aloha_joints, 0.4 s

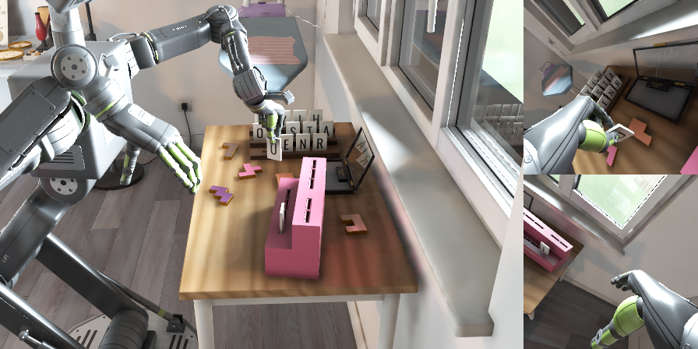R joints 106 96 -61 125 -83 96 -150, 317 -395 365, 0 0 -100, 100 0 0, 96, tips 15 -12 123, 21 106 124, 4 106 125, -13 107 122, -28 104 102. L joints 104 39 -113 114 70 -103 142, 454 238 148, 2 2 -100, -37 -93 -3, 0, tips 15 -39 124, 16 -57 125, 6 -44 71, -10 -40 63, -21 -39 57. Torso joints 376. Base. Camera 572 -1181 812, -10 87 -48, 99 10 -2
[1.808, 0.675, -1.977, 1.988, 1.220, -1.794, 2.481, 0.00, 0.015, -0.039, 0.124, 0.016, -0.057, 0.125, 0.006, -0.044, 0.071, -0.010, -0.040, 0.063, -0.021, -0.039, 0.057, 1.846, 1.682, -1.056, 2.185, -1.452, 1.668, -2.623, 1.00, 0.015, -0.012, 0.123, 0.021, 0.106, 0.124, 0.004, 0.106, 0.125, -0.013, 0.107, 0.122, -0.028, 0.104, 0.102, 0.376, 0.000, 0.000, 0.000]

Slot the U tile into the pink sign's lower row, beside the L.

[1.844, 0.505, -1.934, 2.026, 1.101, -1.623, 2.167, 0.00, 0.015, -0.041, 0.124, 0.016, -0.054, 0.125, 0.006, -0.044, 0.071, -0.010, -0.040, 0.063, -0.021, -0.039, 0.058, 1.847, 1.680, -1.054, 2.184, -1.451, 1.672, -2.621, 1.00, 0.015, -0.012, 0.123, 0.021, 0.106, 0.124, 0.004, 0.106, 0.125, -0.013, 0.107, 0.122, -0.028, 0.104, 0.102, 0.375, 0.000, 0.000, 0.000]
